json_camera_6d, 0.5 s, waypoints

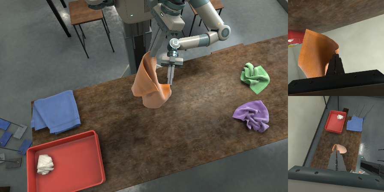R 30 -162 694, -30 61 74, -38 -78 49, 3. L 150 -71 1093, -14 95 -28, 99 12 -10, 3. Base. Camera 1238, -4 -40 -91
{"right": {"position": [0.030, -0.162, 0.694], "rotation": [-0.874, 0.135, -0.467, -0.383, -0.782, 0.491], "gripper": 0.003}, "left": {"position": [0.150, -0.071, 1.093], "rotation": [0.063, 0.293, 0.954, 0.988, 0.117, -0.101], "gripper": 0.003}, "base": [0.000, 0.000, 0.000]}

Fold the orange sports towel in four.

{"right": {"position": [-0.007, -0.147, 0.733], "rotation": [-0.931, 0.273, -0.243, -0.364, -0.749, 0.554], "gripper": 0.000}, "left": {"position": [0.203, -0.115, 1.087], "rotation": [0.125, 0.256, 0.959, 0.905, 0.368, -0.216], "gripper": 0.000}, "base": [0.000, 0.000, 0.000]}
